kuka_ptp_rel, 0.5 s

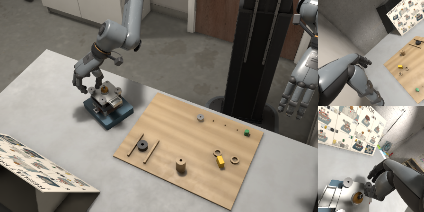R joints -19 58 -2 105 18 -68 79, 434 -574 127, 0 -1 -100, 51 -86 1, 26, tips 17 25 123, 25 68 125, 6 68 125, -13 40 67. L joints 24 8 -25 123 10 -103 17, 521 60 316, 0 0 -100, -93 36 0, 96, tips 17 13 122, 29 -106 123, 6 -107 125, -18 -107 121. Torso joints 774. Base. Camera 1204 -131 1038, -62 -16 -77, -21 98 -3

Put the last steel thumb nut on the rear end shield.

R: PTP_REL {A1 -1.51, A2 0.70, A3 0.23, A4 11.28, A5 -0.61, A6 -8.59, A7 2.89}
R: GRIP(31.2)
R: SET_thumb({thumb_x 0.0, thumb_y -1.6, thumb_z 0.0})
R: SET_index({index_x -0.1, index_y 1.5, index_z 0.0})
R: SET_middle({middle_x 0.0, middle_y 1.3, middle_z 0.0})
L: PTP_REL {A1 0.04, A2 -0.01, A3 0.02, A4 -0.08, A5 0.02, A6 0.03, A7 -0.01}
